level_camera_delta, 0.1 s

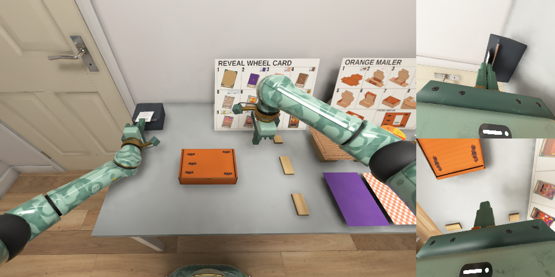R 169 472 372, 0 100 0, -3 0 100, 0. L -270 498 490, -3 11 99, 0 99 -11, 0. Base. Head 0 51. Camera 592, 0 78 63, 100 0 0

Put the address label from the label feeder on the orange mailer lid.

R500499499500500500501 L512469483490500499500 B500500500
